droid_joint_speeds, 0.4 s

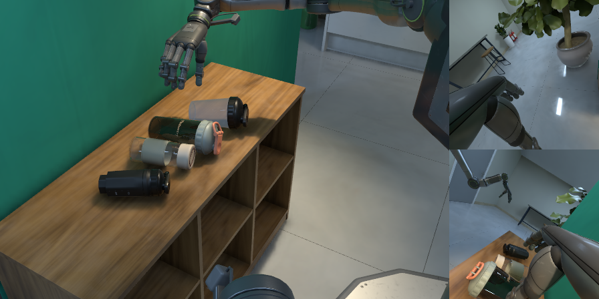R joints 0 74 77 134 -69 -77, 510 -606 830, 19 37 -91, 57 71 41, 105, tips 18 -6 148, 25 117 150, 5 117 149, -15 118 145, -33 118 125. L joints 41 18 102 15 -105 14, 728 265 862, 0 0 -100, -100 0 0, 114, tips 18 13 147, 25 -124 148, 5 -125 149, -15 -125 145, -33 -123 122. Torso joints 611. Camera 703 494 1451, -20 -77 -61, -97 25 0

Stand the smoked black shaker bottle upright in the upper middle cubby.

[-0.01, 0.00, 0.00, 0.01, 0.00, -0.01, 0.07, 0.000, 0.000, 0.000, 0.000, 0.000, 0.000, 0.000, 0.000, 0.000, 0.000, 0.000, 0.000, 0.000, 0.000, 0.000, 0.00, 0.00, 0.00, 0.00, 0.00, 0.00, 0.00, 0.000, 0.000, 0.000, 0.000, 0.000, 0.000, 0.000, 0.000, 0.000, 0.000, 0.000, 0.000, 0.000, 0.000, 0.000, -0.088]
